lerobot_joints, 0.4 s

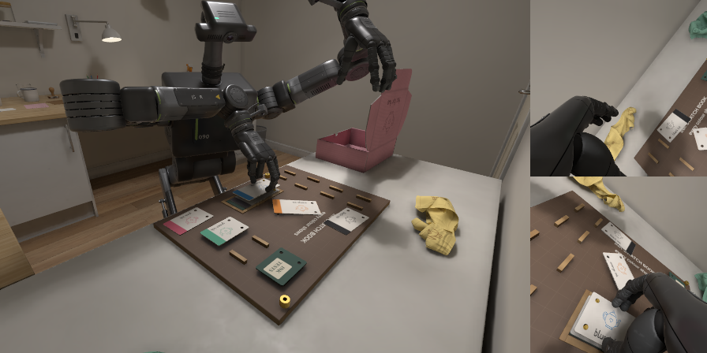R joints 121 21 -90 127 64 -85 89, 445 20 806, 1 0 -100, 95 31 1, 43, tips 14 19 124, 23 76 125, 7 79 125, -11 43 56, -22 42 51. L joints 148 45 -85 94 93 -97 50, 542 210 1067, 0 0 -100, -100 0 0, 96, tips 15 12 123, 21 -106 124, 4 -106 125, -13 -107 122, -28 -104 102. Torso joints 94. Camera 1016 -289 1121, -79 44 -42, 47 88 4
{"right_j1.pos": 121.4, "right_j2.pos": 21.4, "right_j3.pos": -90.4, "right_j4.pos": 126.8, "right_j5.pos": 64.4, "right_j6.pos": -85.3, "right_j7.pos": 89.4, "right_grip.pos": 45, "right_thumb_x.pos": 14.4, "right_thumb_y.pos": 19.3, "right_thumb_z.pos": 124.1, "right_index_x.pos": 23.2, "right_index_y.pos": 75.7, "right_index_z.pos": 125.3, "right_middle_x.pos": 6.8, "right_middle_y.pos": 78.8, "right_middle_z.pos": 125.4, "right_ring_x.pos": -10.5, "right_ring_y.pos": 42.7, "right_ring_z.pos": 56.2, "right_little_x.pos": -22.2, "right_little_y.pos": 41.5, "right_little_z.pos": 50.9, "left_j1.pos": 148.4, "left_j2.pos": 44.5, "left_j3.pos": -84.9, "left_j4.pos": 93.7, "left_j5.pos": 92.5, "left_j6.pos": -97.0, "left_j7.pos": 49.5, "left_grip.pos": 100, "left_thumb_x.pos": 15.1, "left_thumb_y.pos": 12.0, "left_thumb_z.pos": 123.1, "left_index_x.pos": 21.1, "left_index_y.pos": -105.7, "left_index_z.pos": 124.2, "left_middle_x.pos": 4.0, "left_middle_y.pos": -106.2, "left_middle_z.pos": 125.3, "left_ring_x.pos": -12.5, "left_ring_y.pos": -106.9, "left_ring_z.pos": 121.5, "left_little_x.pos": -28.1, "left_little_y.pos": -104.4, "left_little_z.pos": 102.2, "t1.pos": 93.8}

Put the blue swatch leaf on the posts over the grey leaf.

{"right_j1.pos": 120.9, "right_j2.pos": 21.3, "right_j3.pos": -90.9, "right_j4.pos": 126.8, "right_j5.pos": 63.6, "right_j6.pos": -85.2, "right_j7.pos": 89.7, "right_grip.pos": 29, "right_thumb_x.pos": 15.9, "right_thumb_y.pos": 33.3, "right_thumb_z.pos": 121.2, "right_index_x.pos": 22.5, "right_index_y.pos": 70.0, "right_index_z.pos": 124.5, "right_middle_x.pos": 6.6, "right_middle_y.pos": 70.9, "right_middle_z.pos": 123.5, "right_ring_x.pos": -10.7, "right_ring_y.pos": 42.9, "right_ring_z.pos": 56.0, "right_little_x.pos": -21.9, "right_little_y.pos": 41.5, "right_little_z.pos": 50.8, "left_j1.pos": 148.4, "left_j2.pos": 44.5, "left_j3.pos": -84.9, "left_j4.pos": 93.7, "left_j5.pos": 92.5, "left_j6.pos": -97.0, "left_j7.pos": 49.5, "left_grip.pos": 100, "left_thumb_x.pos": 15.1, "left_thumb_y.pos": 12.0, "left_thumb_z.pos": 123.1, "left_index_x.pos": 21.1, "left_index_y.pos": -105.7, "left_index_z.pos": 124.2, "left_middle_x.pos": 4.0, "left_middle_y.pos": -106.2, "left_middle_z.pos": 125.3, "left_ring_x.pos": -12.5, "left_ring_y.pos": -106.9, "left_ring_z.pos": 121.5, "left_little_x.pos": -28.1, "left_little_y.pos": -104.4, "left_little_z.pos": 102.2, "t1.pos": 93.8}
